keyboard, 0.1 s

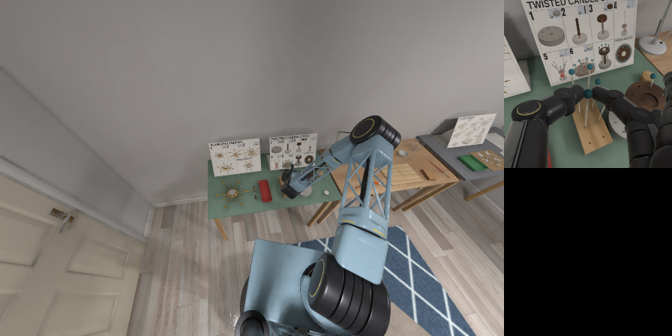R 271 956 702, 21 51 83, 97 0 -25, 8, tips 0 -17 175, 30 107 170, 0 14 177, -30 107 170. Base. Camera 2012, 0 79 61, 100 0 0

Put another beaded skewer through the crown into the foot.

> r23 x8 index 0 -1 0 ring 0 -1 0
